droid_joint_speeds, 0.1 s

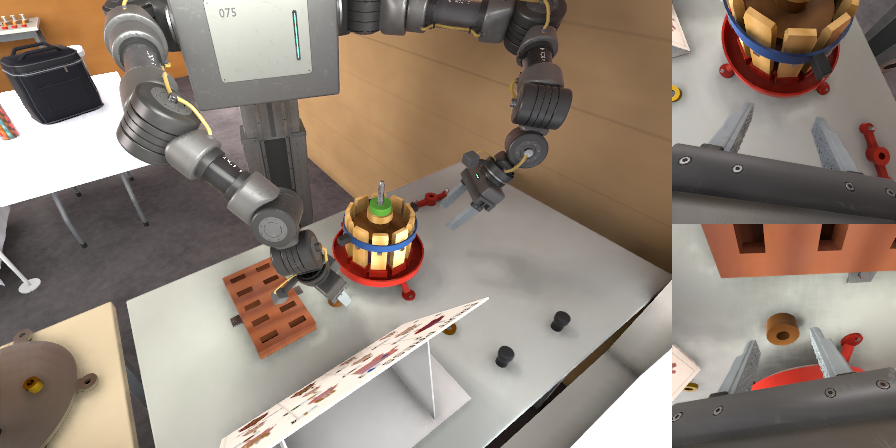R joints 81 -6 -130 59 -32 28 -131, 522 57 34, -21 36 -91, -87 -50 0, 60. L joints 86 60 -110 93 -55 30 -159, 457 351 145, -15 -56 -82, -97 26 0, 70. Torso joints 784. Base. Camera 1011 -44 669, -74 16 -65, 24 97 -3

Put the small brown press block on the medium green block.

[-0.24, -0.02, 0.26, -0.31, -0.33, -0.04, -0.38, 0.82, -0.02, -0.01, 0.00, -0.01, 0.02, -0.01, -0.01, 0.37, 0.012, 0.000, 0.000, 0.00]
